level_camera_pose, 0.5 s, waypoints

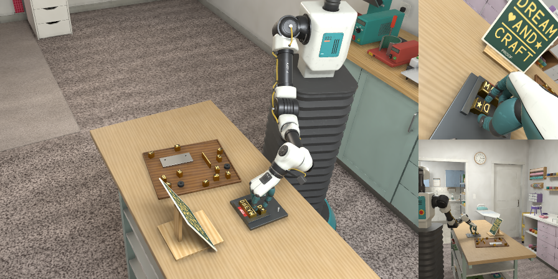R 235 1162 1117, -1 100 -1, -89 -2 -46, 13, tips 15 27 124, 15 66 125, 6 45 63, -10 43 56, -22 42 51. Base. Camera 1204, 3 61 79, 100 -4 0
R559791529499600499411498454013t500500500i500500500m500500500r500500500l500500500 B500500500

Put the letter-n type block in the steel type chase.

R558783530499600499412498452019t500497500i500507501m500499506r500497505l500498504
